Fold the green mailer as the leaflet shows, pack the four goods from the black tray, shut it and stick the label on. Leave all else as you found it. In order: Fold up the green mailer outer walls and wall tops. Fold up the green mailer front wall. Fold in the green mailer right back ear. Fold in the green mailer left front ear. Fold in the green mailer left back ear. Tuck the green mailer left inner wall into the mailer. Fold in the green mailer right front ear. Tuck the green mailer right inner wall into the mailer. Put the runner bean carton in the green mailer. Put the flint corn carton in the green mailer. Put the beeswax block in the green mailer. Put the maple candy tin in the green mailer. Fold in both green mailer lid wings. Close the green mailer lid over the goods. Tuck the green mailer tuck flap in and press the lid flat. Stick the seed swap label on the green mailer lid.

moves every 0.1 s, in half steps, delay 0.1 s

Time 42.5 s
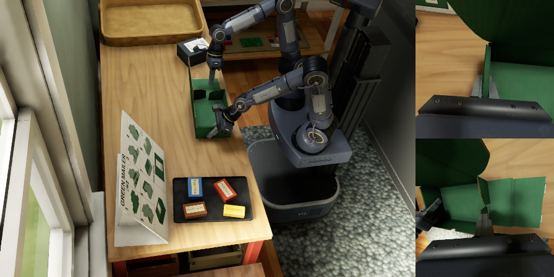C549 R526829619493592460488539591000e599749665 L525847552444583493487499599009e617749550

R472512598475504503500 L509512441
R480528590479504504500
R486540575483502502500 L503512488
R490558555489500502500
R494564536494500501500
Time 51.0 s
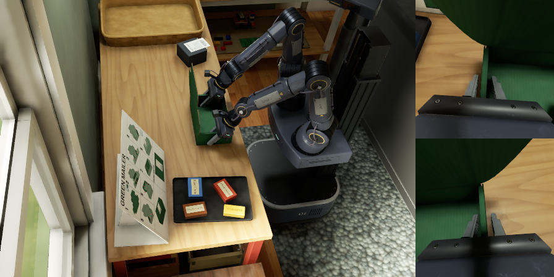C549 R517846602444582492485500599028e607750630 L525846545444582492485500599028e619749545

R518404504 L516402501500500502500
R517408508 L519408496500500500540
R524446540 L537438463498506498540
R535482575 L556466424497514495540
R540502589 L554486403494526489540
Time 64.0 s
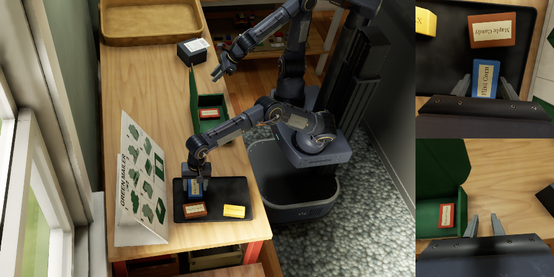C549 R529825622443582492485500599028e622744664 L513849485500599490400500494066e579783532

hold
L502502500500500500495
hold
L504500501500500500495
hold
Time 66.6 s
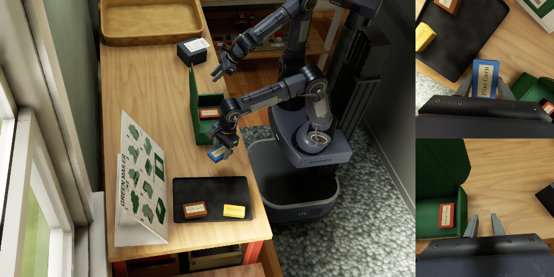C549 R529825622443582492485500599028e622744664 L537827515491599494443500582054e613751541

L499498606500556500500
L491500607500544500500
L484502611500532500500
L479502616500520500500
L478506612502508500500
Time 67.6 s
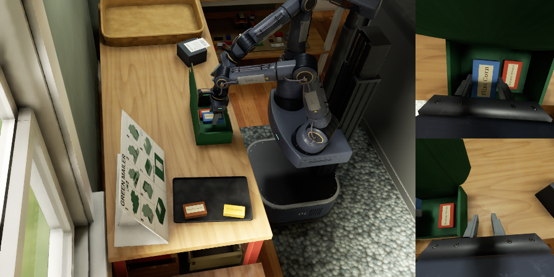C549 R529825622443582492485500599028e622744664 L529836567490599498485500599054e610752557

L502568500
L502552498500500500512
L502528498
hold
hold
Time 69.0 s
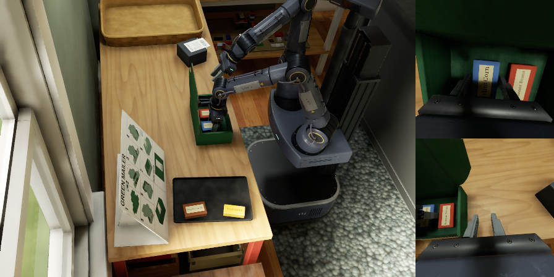C549 R529825622443582492485500599028e622744664 L529849567490599498485500599066e604755559

hold
L502466500
L502428500
L502412498
L506420491500500500490
L520446453
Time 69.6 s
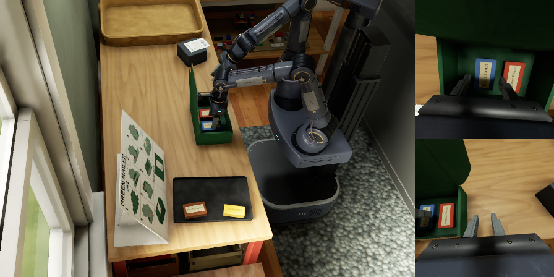C549 R529825622443582492485500599028e622744664 L529837567490599498485500599066e608753557

L538472412
L547490389
L543494389500502500500
L540496384500504500500
L535498385500504500500
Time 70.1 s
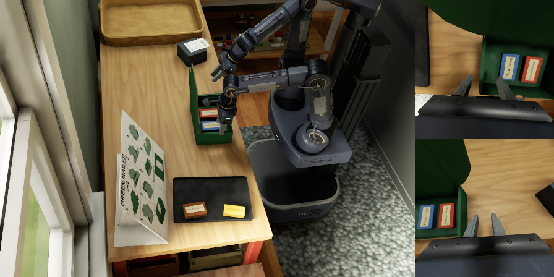C549 R529825622443582492485500599028e622744664 L537828545490599499485500599056e619749545

L529502388500506500500
L523506384498508500500e506504473
L519508385498508500500e495508476
L518510381500510500500e488510473
L518512381500510500500
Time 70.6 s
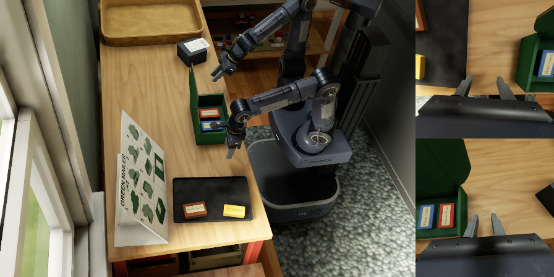C549 R529825622443582492485500599028e622744664 L544828514490599499491500600056e623749535

L518512381498510500500
L517510383498510500500
L517510383500510502500
L517510387500510502500
L516514391498510500500
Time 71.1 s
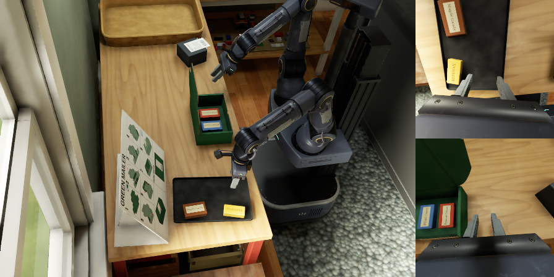C549 R529825622443582492485500599028e622744664 L549831481490599501501499600056e616755526

L511532414498510500500
L503546447500510500500
L499534475
L500514492498502502500
hold
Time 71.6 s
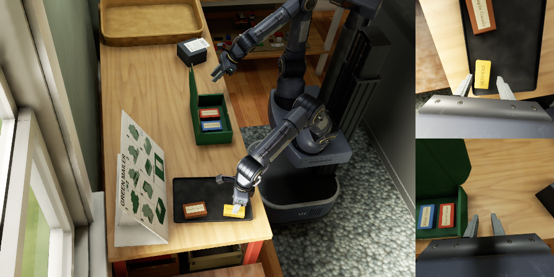C549 R529825622443582492485500599028e622744664 L550839461490599502509499600056e609763516

hold
L502500502500500500500
hold
L502502500500500500495
L503516497
L503530495
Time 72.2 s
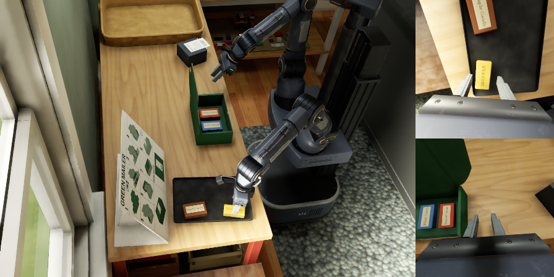C549 R529825622443582492485500599028e622744664 L550839461489599501510500600055e609763516

L503540497
L500538500
L502526502
hold
hold
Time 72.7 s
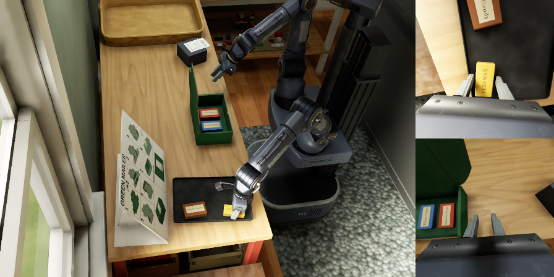C549 R529825622443582492485500599028e622744664 L550848460490599501510500600051e607765514

L502498500500500500495
hold
hold
L502502502
L502502502500500500495
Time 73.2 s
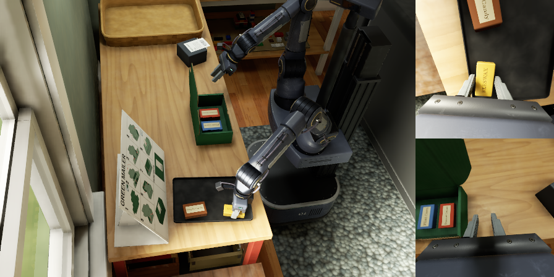C549 R529825622443582492485500599028e622744664 L550847460490599501510500600046e607765514

hold
L500500502500500500495
hold
L502498500
L502492500
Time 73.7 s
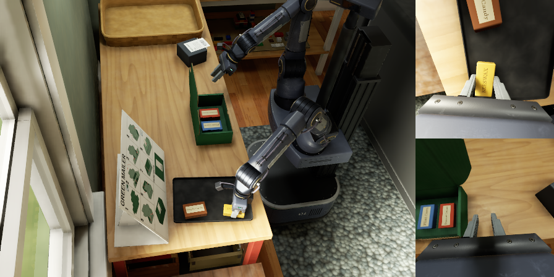C549 R529825622443582492485500599028e622744664 L550847461490599501510500600040e607765514

L502482500500500500495
L502466502
L502454502
L502466502
L502486500
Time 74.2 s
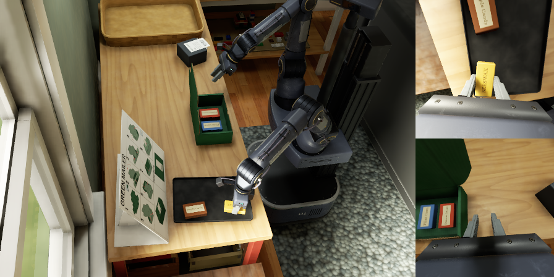C549 R529825622443582492485500599028e622744664 L550840461490599501510500600039e609764515

hold
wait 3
L502500502
L501500504
hold
hold
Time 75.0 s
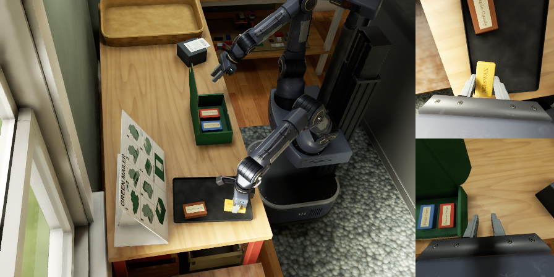C549 R529825622443582492485500599028e622744664 L550839461490599501510500600039e609763515

hold
L492490556500494502500e509476535
L482480609500490502500e524456560
L477472634498488500500e531456562
L477476632500486498500e530464552
L478478630502488500500e525472546
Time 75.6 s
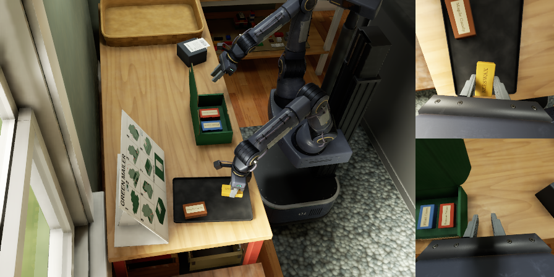C549 R529825622443582492485500599028e622744664 L547835479489599500504501600039e614756525

L478478628502488500500
L478476628500488500500
L478476630500488500500
L478480626500488500500
L478482630502490500500
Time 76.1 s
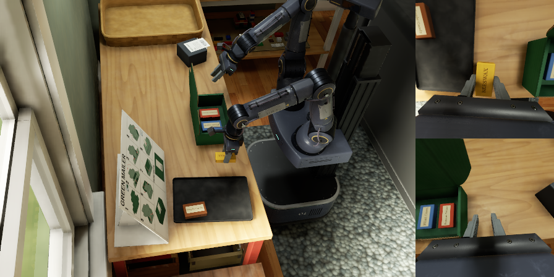C549 R529825622443582492485500599028e622744664 L541829514489599499492501600039e620750537

L476486628502492500500
L476490628500494500500
L474494629500496500500
L473498631e470506561
L474500627
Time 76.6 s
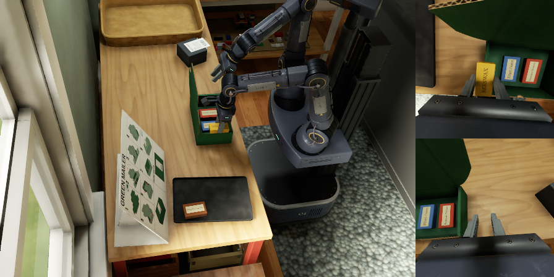C549 R529825622443582492485500599028e622744664 L534825549489599498485501599039e617749549

L474502629
L476510618
L480522600
L488546565
L495570532
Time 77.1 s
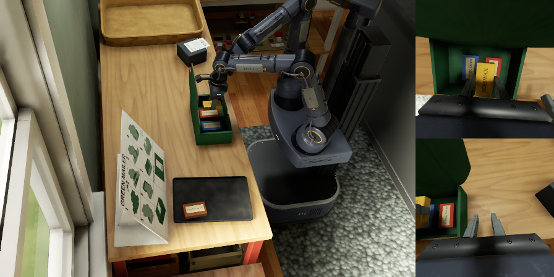C549 R529825622443582492485500599028e622744664 L527827582490599498485501599039e608753565

L498570508
L500556500502500500512
L502530498
L502512498500500500500
L502500498
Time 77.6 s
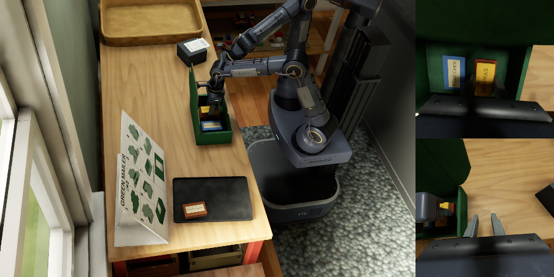C549 R529825622443582492485500599028e622744664 L526842586490599499485500599039e604756568

hold
hold
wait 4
L500500498
hold
hold
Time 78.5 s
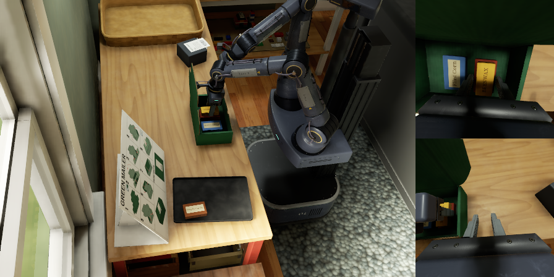C549 R529825622443582492485500599028e622744664 L526842586490599498485500599051e604756568

L502502498
hold
L502498498
L502476498
L502450500
L502438500
L504442491500500500520
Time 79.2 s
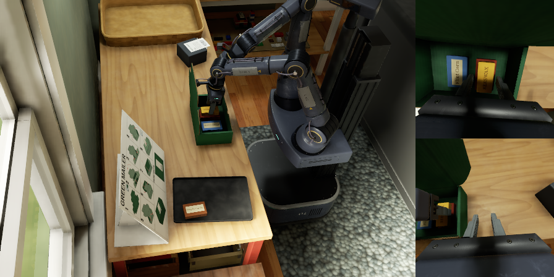C549 R529825622443582492485500599028e622744664 L526836586489599498485500599051e605755568

L518462447
L534482399e538476449
L540492376
L542492372
L540494374
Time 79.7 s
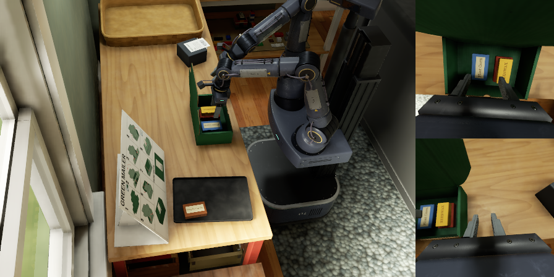C549 R529825622443582492485500599028e622744664 L532827568489599499485500599071e613750557

L535494377
L527494375498500502500
L517496375499498504500
L508498371499498504500
L497500372499498506500
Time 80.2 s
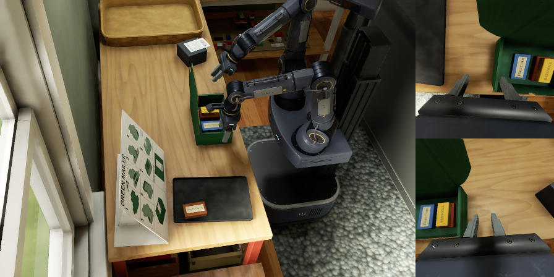C549 R529825622443582492485500599028e622744664 L539825534488599499484500599071e622748542

L485502374496498507500
L474504374496496509500
L466508374498496510500e448526474
L461512381498496510500
L450518381496496509500
